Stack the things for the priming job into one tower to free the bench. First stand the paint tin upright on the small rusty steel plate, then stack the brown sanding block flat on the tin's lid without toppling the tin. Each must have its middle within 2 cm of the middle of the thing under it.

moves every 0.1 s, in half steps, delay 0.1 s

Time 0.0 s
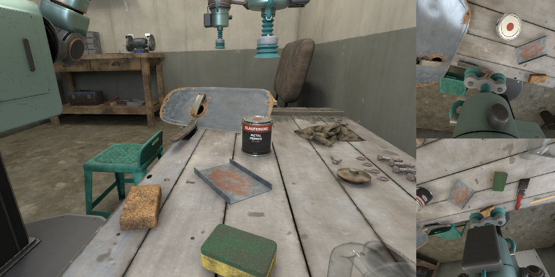C518 R520496339500600500484500401040e441424325 L510491450500600500485500401040e435404444

hold
L505508495
L516520488
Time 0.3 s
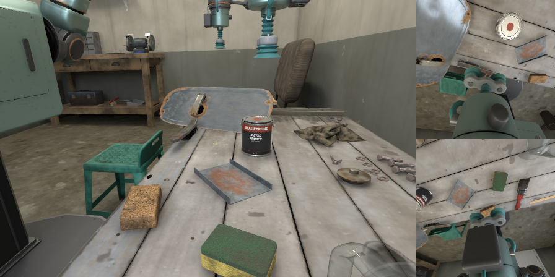C518 R520496339500600500484500401040e441424325 L510491450500600500485500401040e435404444

L529534476
L540548468
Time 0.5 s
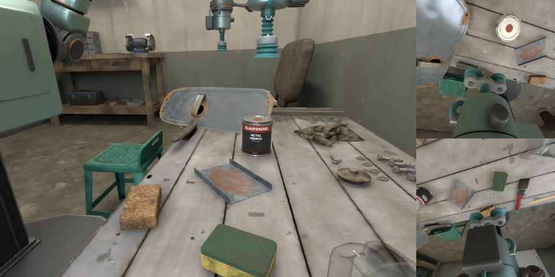C518 R520496339500600500484500401040e441424325 L512493449499600500485500401040e437405444

L549558461
L555564458
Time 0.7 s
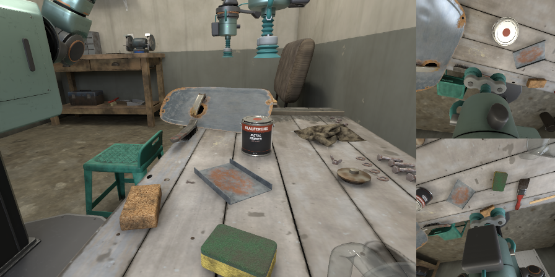C518 R520496339500600500484500401040e441424325 L517499445499600500485500401040e442408443

L555566456
L555568456502500498500
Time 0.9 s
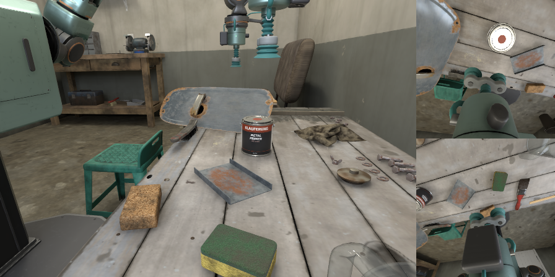C518 R520496339500600500484500401040e441424325 L523506440499600500485500401040e449413441

L551570459
L547574461
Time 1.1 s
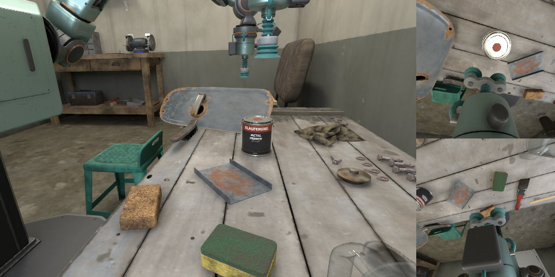C518 R520496339500600500484500401040e441424325 L528513436499600501485500401040e455418439

L538574468
L529572478
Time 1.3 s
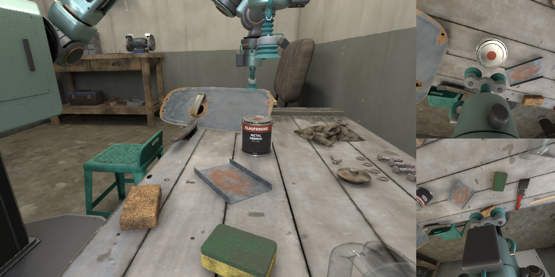C518 R520496339500600500484500401040e441424325 L533521432499600501485500401040e461425436

L516558488
L507542493
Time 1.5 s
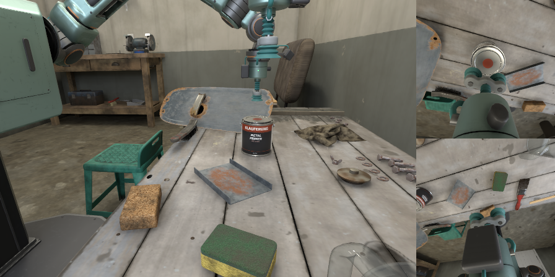C518 R520496339500600500484500401040e441424325 L535527430499600501485500401040e466431435

L502526498
L502514498
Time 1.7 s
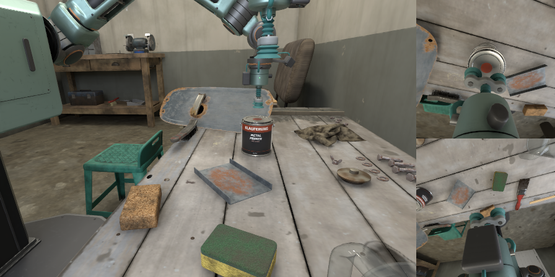C518 R520496339500600500484500401040e441424325 L536533429500600500485500401040e468434434

hold
L500500500
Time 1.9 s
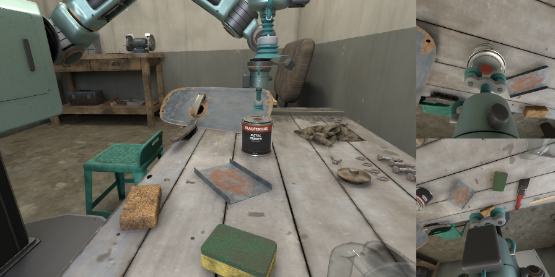C518 R520496339500600500484500401040e441424325 L536534429500600500485500401040e469435434

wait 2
L498502500
L498514498
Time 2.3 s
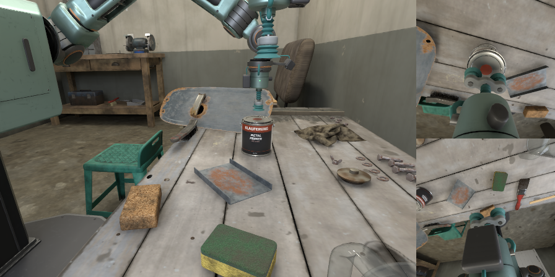C518 R520496339500600500484500401040e441424325 L536534429500600500485500401040e469435434

L496528499
L498536498
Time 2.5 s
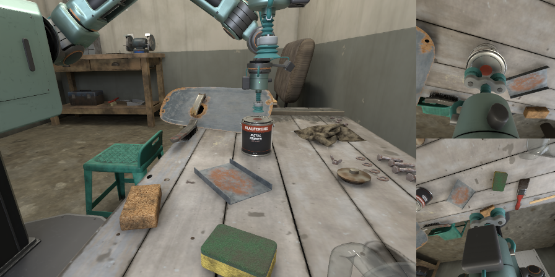C518 R520496339500600500484500401040e441424325 L536536429500600500485500401040e469436434

L498534498
L498526500
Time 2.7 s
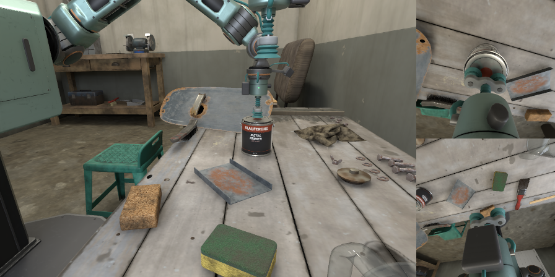C518 R520496339500600500484500401040e441424325 L536540429500600500486500401040e470438434

L500518500
hold
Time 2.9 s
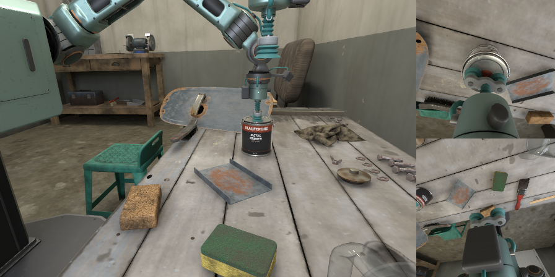C518 R520496339500600500484500401040e441424325 L535542429500600500486500401040e471439434

L500502500
L500500500500500500460
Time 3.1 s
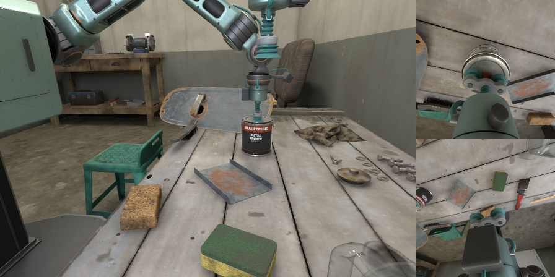C518 R520496339500600500484500401040e441424325 L536543429500600500486500401040e472440434

L500502500
hold
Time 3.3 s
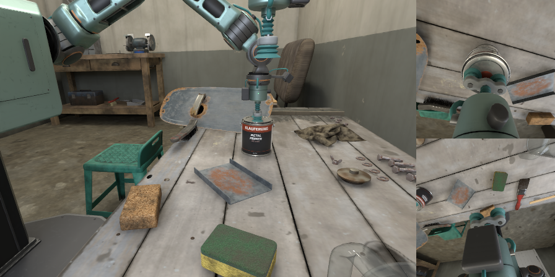C518 R520496339500600500484500401040e441424325 L536543429500600500486500401040e472440434

L500502500
hold
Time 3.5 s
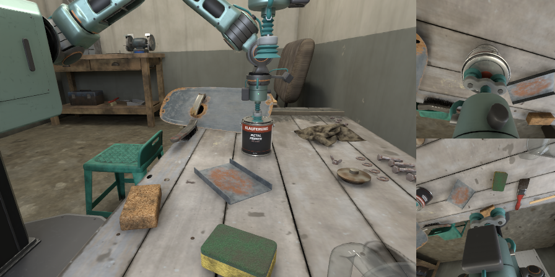C518 R520496339500600500484500401040e441424325 L536543429500600500486500401000e472440434

hold
hold
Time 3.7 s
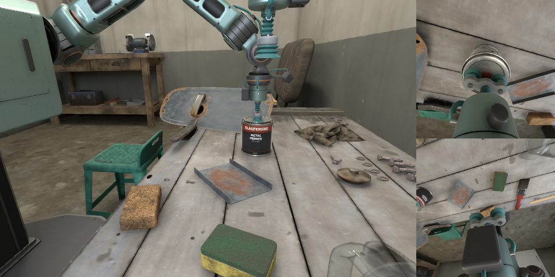C518 R520496339500600500484500401040e441424325 L536543429500600500486500401000e472440434

hold
L498486498
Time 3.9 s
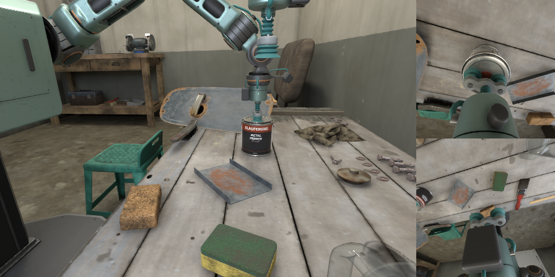C518 R520496339500600500484500401040e441424325 L536543429500600500486500401000e472440434

L497470496
L494448487
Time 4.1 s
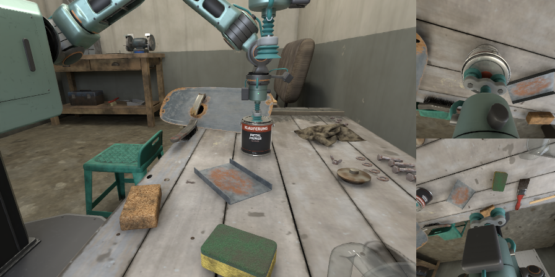C518 R520496339500600500484500401040e441424325 L535542429500600500486500401000e471440434

L484432472
L473440447
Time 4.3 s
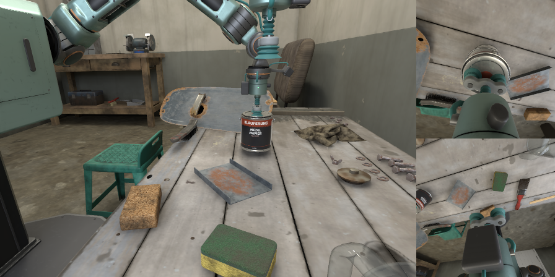C518 R520496339500600500484500401040e441424325 L535537427500600500486500401000e470437433

L462460429
L456480415
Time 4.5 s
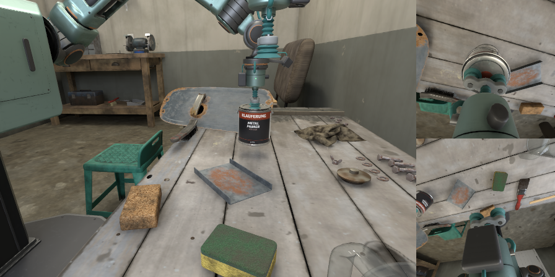C518 R520496339500600500484500401040e441424325 L531531421500600500485500401000e466432431

L454488414
L451492412
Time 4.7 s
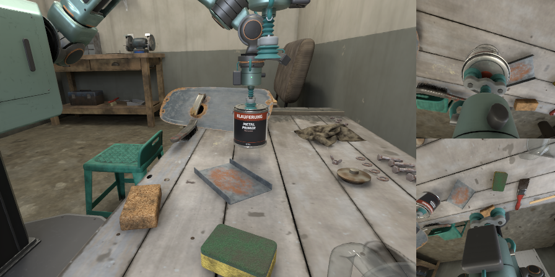C518 R520496339500600500484500401040e441424325 L527530411500600500486500401000e463429427

L454492414
L454496414
